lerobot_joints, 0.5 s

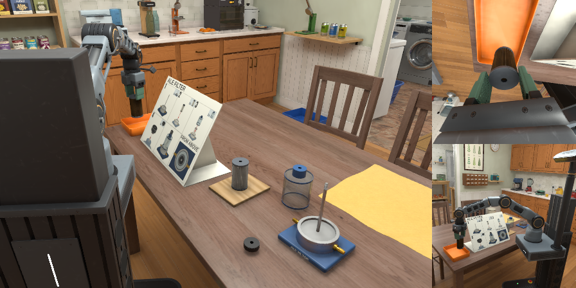R joints 4 54 58 0 67 -143, 659 -39 922, 1 0 -100, -66 -75 -1, 52. Torso joints 483. Base. Camera -720 -301 1358, 89 -6 -45, -7 -100 0
{"j1.pos": 3.8, "j2.pos": 53.7, "j3.pos": 58.4, "j4.pos": 0.2, "j5.pos": 67.4, "j6.pos": -142.8, "grip.pos": 56, "t1.pos": 483.2, "forward.pos": 0.0, "left.pos": 0.0, "turn_left.pos": 0.0}

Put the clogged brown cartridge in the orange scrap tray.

{"j1.pos": 3.7, "j2.pos": 55.2, "j3.pos": 59.0, "j4.pos": 0.2, "j5.pos": 65.4, "j6.pos": -142.8, "grip.pos": 45, "t1.pos": 483.3, "forward.pos": 0.0, "left.pos": 0.0, "turn_left.pos": 0.0}
